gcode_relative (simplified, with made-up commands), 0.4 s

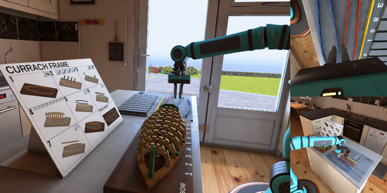R 558 -211 71, 0 1 -100, 99 15 0, 15. Camera 573 828 309, 15 -96 -23, -99 -16 3

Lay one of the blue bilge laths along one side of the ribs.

G91 G1 X-2.7 Y-19.5 Z-19.8 A0.1 B-0.1 C-4.9 S15.2
